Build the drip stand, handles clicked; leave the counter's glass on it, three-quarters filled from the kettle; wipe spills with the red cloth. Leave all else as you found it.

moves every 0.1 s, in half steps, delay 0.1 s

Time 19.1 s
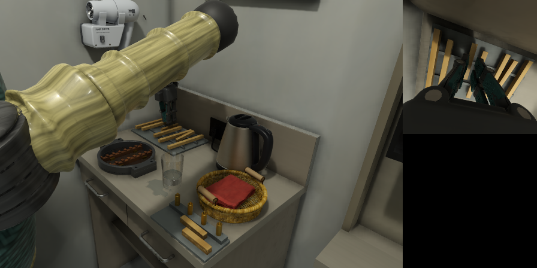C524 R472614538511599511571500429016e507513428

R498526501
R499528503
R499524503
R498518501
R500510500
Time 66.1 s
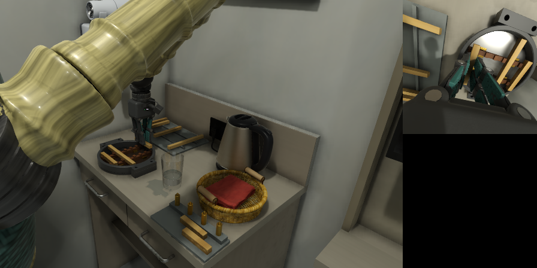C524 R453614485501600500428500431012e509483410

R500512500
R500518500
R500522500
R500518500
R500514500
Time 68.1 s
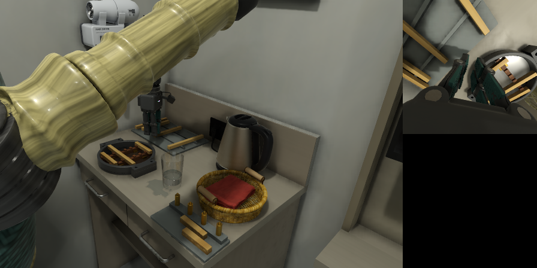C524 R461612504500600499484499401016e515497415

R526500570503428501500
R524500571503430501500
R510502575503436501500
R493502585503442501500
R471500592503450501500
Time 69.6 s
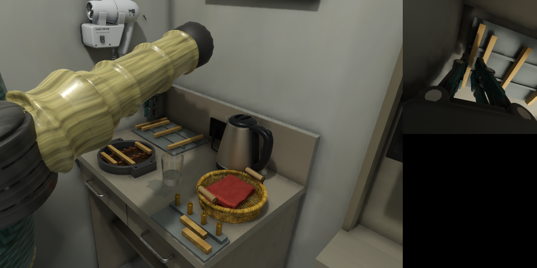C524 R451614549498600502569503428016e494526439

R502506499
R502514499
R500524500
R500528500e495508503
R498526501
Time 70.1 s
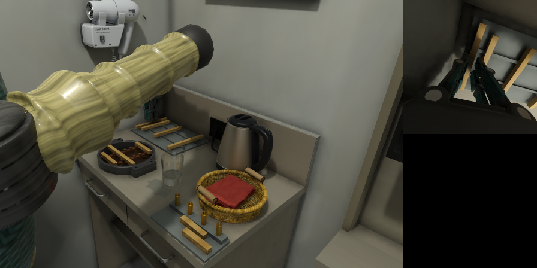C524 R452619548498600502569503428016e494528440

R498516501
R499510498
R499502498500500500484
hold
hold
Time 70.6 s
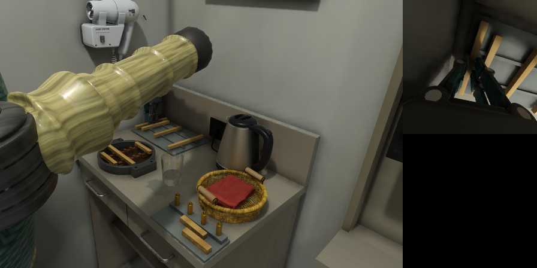C524 R452621548498600502569503428013e494529440

hold
R500498500
R500486500
R502472499
R504460495500502500500
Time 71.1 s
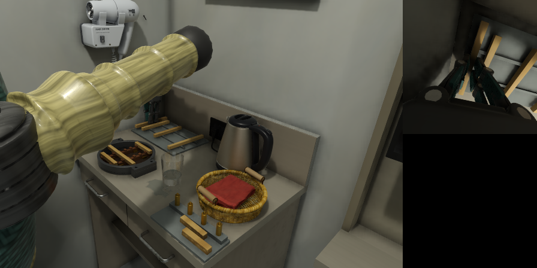C524 R452618548498600502569503428012e494527439

R508458487500506500500
R521472467499516498500
R537488441497526499500
R549498416497536499500
R553498401497544499500
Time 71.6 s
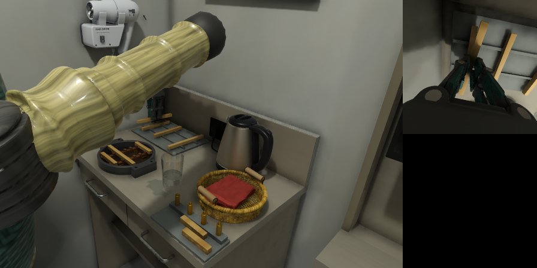C524 R459612536499600502554502416012e505517431

R538498392497554499500e561440437
R514498396496560501500e541440446
R486500398496564501500e521438457
R467500402497568499500
R454498403497572499500
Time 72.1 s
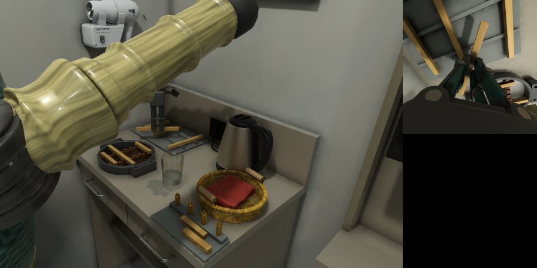C524 R461612508500600501500501400012e515500416

R448498402497574499500
R449500404498574501500
R451500407498572501500e469432480
R455500419498562501500
R464500437498548501500
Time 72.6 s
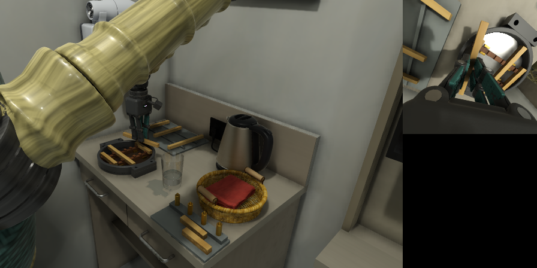C524 R448612483500600501438501421012e509482410

R480508463498530501500
R490514482498514501500
R497510495
hold
hold
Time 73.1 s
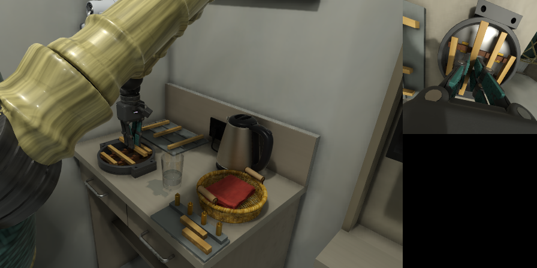C524 R445614477500600500428500431012e506479410

hold
R500506500
R497514499
R497520499
R497522499
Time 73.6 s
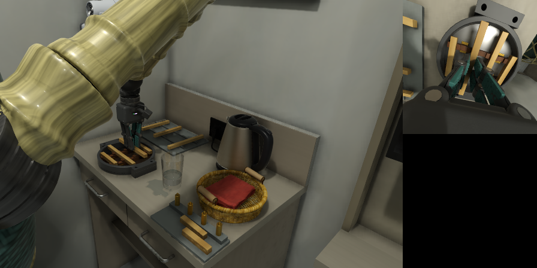C524 R445617477500600500428500431012e506480411

R499518498
R500514500
hold
hold
hold
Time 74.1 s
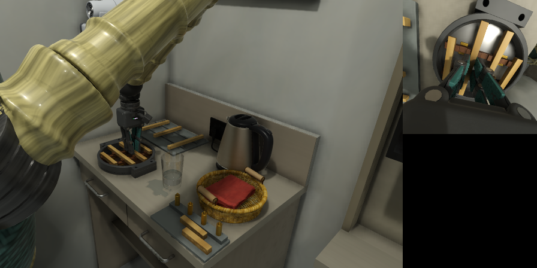C524 R445620477500600500428500431012e506482413

R499502498500500500510
R499502498500500500504
R500500500
R498488501
R501476502500498500500
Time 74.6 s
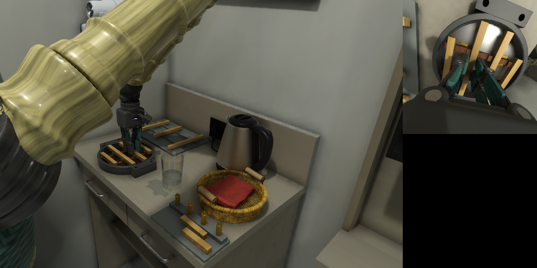C524 R444619477500600500428500431016e506482412

R511466505500490500500
R521464513500480500500
R541476525500464500500e535514481
R557492534500446500500e546534483
R568500539500438500500e553548486
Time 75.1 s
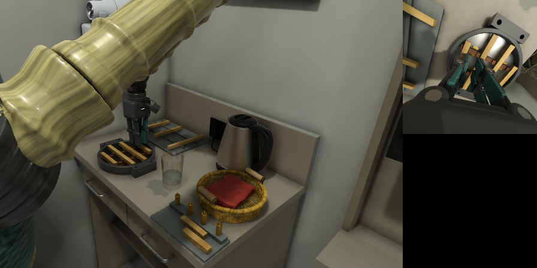C524 R453612482500600500449500414016e514484407

R574502541500432500500e553552486
R574500544500430500500
R573500543500432500500
R571500541502432499500
R571500541502432499500
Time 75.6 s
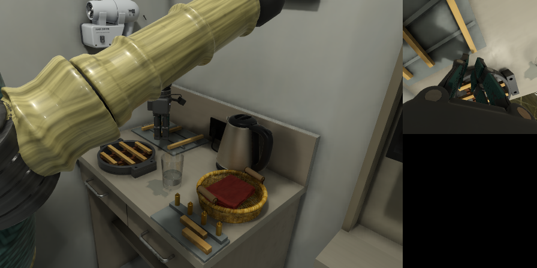C524 R473612494499600500511500401016e527498403

R573500543500432500500
R567502541500434500500
R558502535502444499500
R545500527502456499500
R526504516502472499500
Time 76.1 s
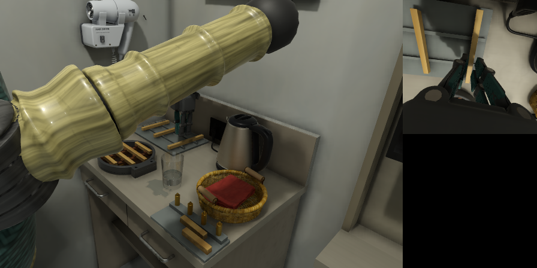C524 R490613504499600500562500422016e533509402

R510508508502488499500
R504508502500496500500
hold
hold
hold
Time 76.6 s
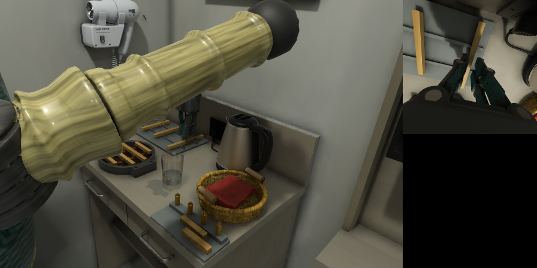C524 R492614505499600500566500425016e534511402

hold
R499506498
R499514498
R498522501
R498526501
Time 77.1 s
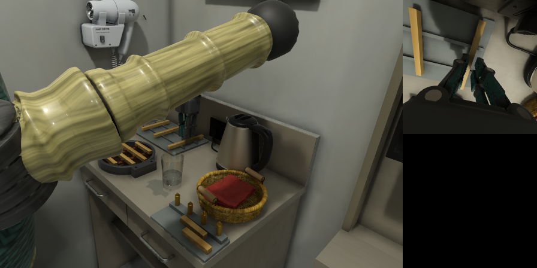C524 R492617505500600500566500425016e534512403

R498524501
R500516500
R500508500
hold
hold
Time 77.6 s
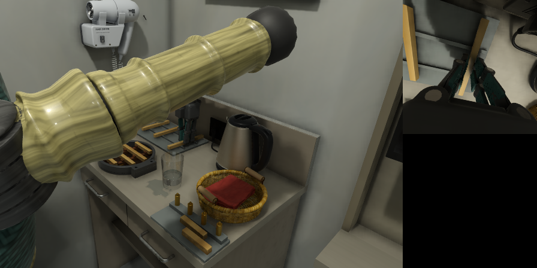C524 R492621505499600500566500425016e534514404

R499500498502498499484
hold
R500498500500500500500
hold
hold
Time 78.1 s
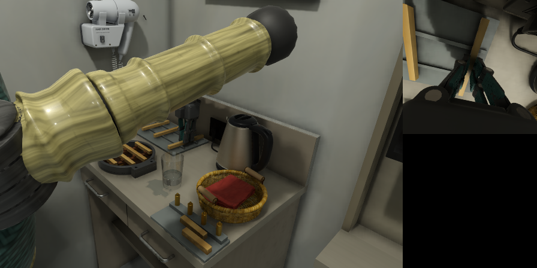C524 R492621505500600501567501426012e534514404

R499488498
R499476498
R497462499499502498500e494474495
R493456497499506498500e493468493
R478466489500516500500e494472495
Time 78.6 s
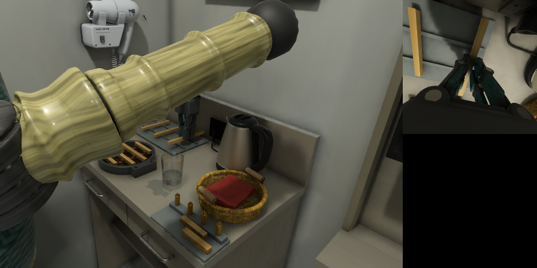C524 R491613505500600500565500424012e533509402

R464486479500530500500e492472496
R447496468500546500500
R433500459500556500500
R425500454500562500500
R424500453498566501500
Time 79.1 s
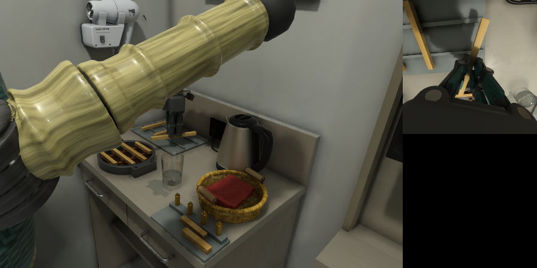C524 R476612495501600501527501404012e529500402

R422500454498568501500
R422498454498566501500e457448512
R424498453500566500500e453448513
R422498454500566500500e451450514
R425500454500564500500
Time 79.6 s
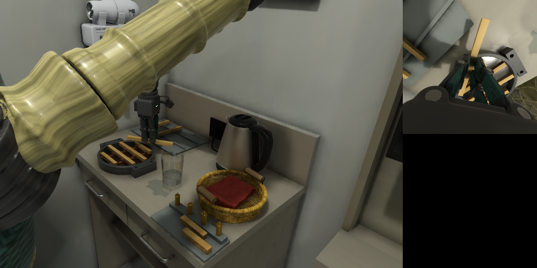C524 R455612482501600500464501407012e517486406

R427500457500562500500
R439500464498552501500
R455500473498540501500
R474508484498524501500
R488512493500510500500
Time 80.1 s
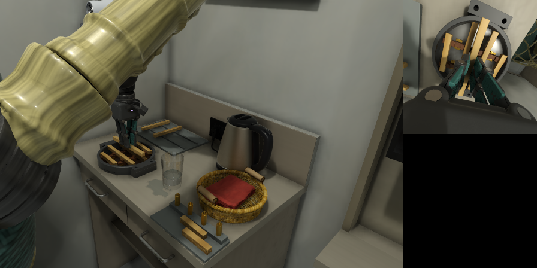C524 R441613473501600500428500430012e505477410

R496510498
hold
hold
hold
R498510501
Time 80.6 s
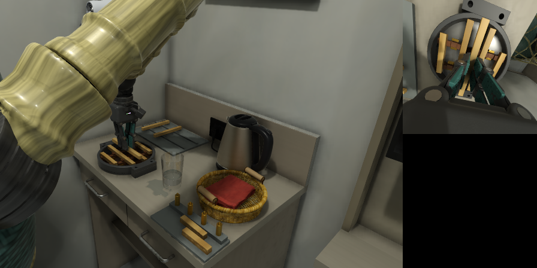C524 R440614473500600500428500431012e504478410

R500520500
R501522502
R501518502
R500512500
hold
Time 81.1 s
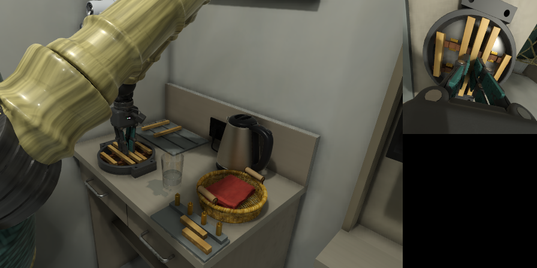C524 R440619473500600500428500431012e504480413

hold
R500502500500500500510
R500502500500500500504
R500496500
R500488500e497492495
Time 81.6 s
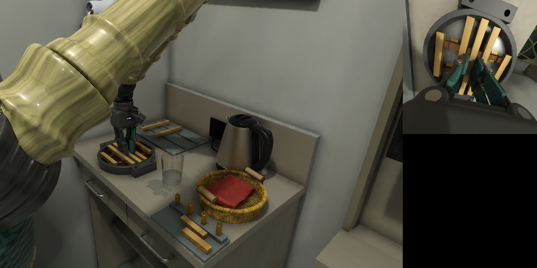C524 R440618473500600500428500431016e504480412

R505476507499494498500e503490491
R510466518500484500500e515498487
R520472537498470501500e528516491
R535488558498452501500
R543500574500440500500
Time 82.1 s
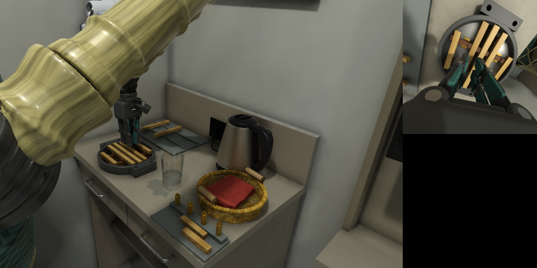C524 R445612481500600499446500416016e509483410

R546502582500434500500
R546500582500430500500
R546500582501430502500
R548500581503430501500e515556519
R547502579502432499500e505548521
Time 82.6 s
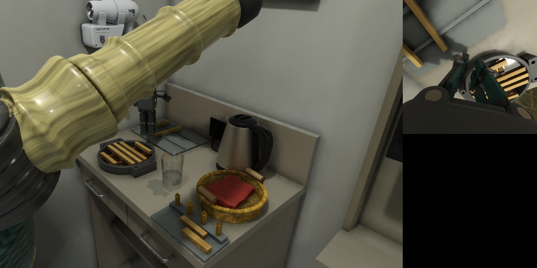C524 R458612504500600499507499400016e517501415

R546500582502430499500e503552522
R544502582501432502500e498554526
R541502574501438502500e496548522
R533500560502448499500
R524502542503464498500
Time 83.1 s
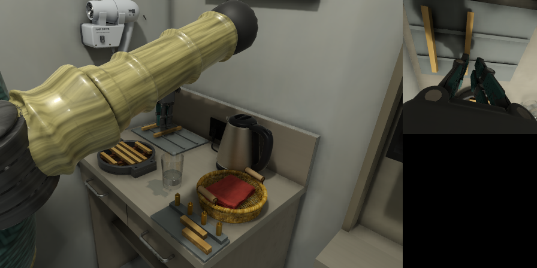C524 R470612524499600499562500421016e516514422

R511506524502480499500
R502508511502492499500
R499506503502498499500
hold
hold
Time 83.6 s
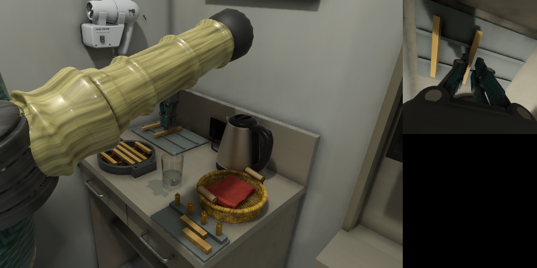C524 R472614527500600500569500427016e516517423

hold
R497506499
R497514499
R500522500
R501526502
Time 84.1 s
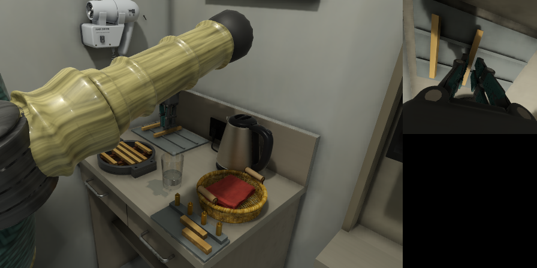C524 R472617527500600500569500427016e516518424

R500524500
R499518498
hold
R500502500
hold
